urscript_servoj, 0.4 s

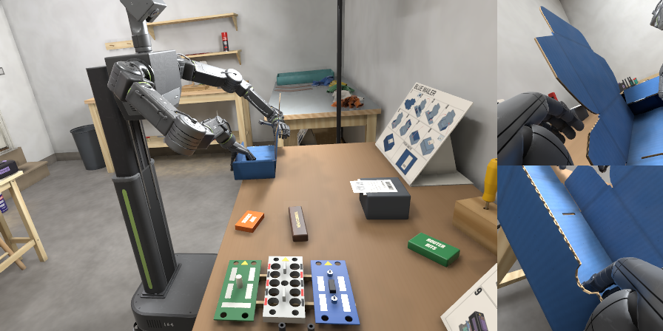R joints 56 34 -99 121 19 -72 73, 380 -28 878, -6 -5 -100, 90 43 -8, 68, tips 12 0 106, 17 77 107, 3 84 105, -11 79 102, -23 79 90. L joints 68 44 -116 58 21 64 64, 522 188 916, -4 -72 -69, -41 65 -65, 62, tips 13 -1 105, 18 -76 105, 3 -75 106, -10 -76 102, -23 -77 91. Torso joints 815. Base. Camera 619 -1187 1360, -16 91 -38, 99 14 -10
servoj([0.9839, 0.5938, -1.7279, 2.1060, 0.3384, -1.2503, 1.2828]) # right
rq_move(40) # right
set_thumb([0.012, 0.000, 0.106]) # right
set_index([0.017, 0.077, 0.107]) # right
set_middle([0.003, 0.084, 0.105]) # right
set_ring([-0.011, 0.079, 0.102]) # right
set_little([-0.023, 0.079, 0.090]) # right
servoj([1.1786, 0.7678, -2.0261, 1.0123, 0.3618, 1.1184, 1.1227]) # left
rq_move(60) # left
set_thumb([0.013, -0.001, 0.105]) # left
set_index([0.018, -0.076, 0.105]) # left
set_middle([0.003, -0.075, 0.106]) # left
set_ring([-0.010, -0.076, 0.102]) # left
set_little([-0.023, -0.077, 0.091]) # left
set_torso([0.815])
set_base([0.000, 0.000, 0.0000])

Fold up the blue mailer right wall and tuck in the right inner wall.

servoj([0.9864, 0.5883, -1.7164, 2.0578, 0.4428, -1.2202, 1.2516]) # right
rq_move(47) # right
set_thumb([0.013, 0.001, 0.106]) # right
set_index([0.018, 0.079, 0.106]) # right
set_middle([0.004, 0.082, 0.106]) # right
servoj([1.2734, 0.8334, -2.0752, 1.1124, 0.2411, 0.9646, 1.0638]) # left
rq_move(108) # left
set_thumb([0.013, -0.009, 0.105]) # left
set_index([0.018, -0.067, 0.105]) # left
set_middle([0.003, -0.067, 0.105]) # left
set_ring([-0.010, -0.068, 0.102]) # left
set_little([-0.023, -0.069, 0.092]) # left
